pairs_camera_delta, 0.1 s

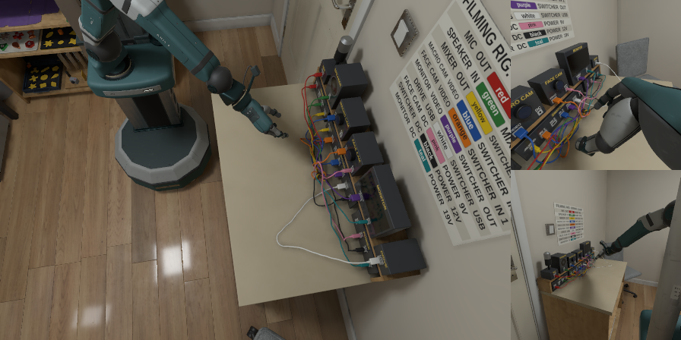R 82 -142 928, 69 7 72, 27 90 -35, 40, tips 15 9 124, 15 84 125, 6 44 74. Base. Camera 996, 4 -38 -92

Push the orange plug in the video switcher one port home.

done
